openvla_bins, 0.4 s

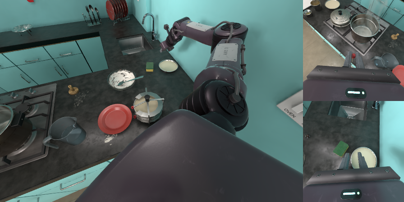R 89 -387 857, -26 -1 96, 84 -50 22, 26. L -554 216 240, -58 13 80, 52 -70 49, 11. Base. Head -53 55. Camera 1537, 0 -58 -82

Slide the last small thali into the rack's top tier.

128 146 152 128 128 128 61 128 145 153 128 128 128 0 128 128 128 128 128
